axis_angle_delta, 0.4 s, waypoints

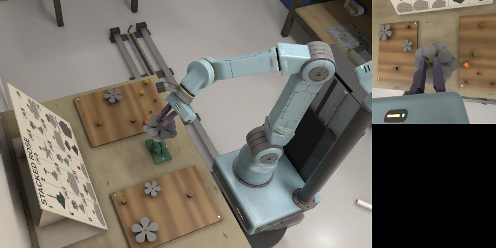R 435 -108 162, 71 13 -69, 17 -99 0, 15. Camera 799 595 1166, -34 -52 -79, -90 41 11

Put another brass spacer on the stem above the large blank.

position: 0.0 0.0 -0.8; gripper: 0.9
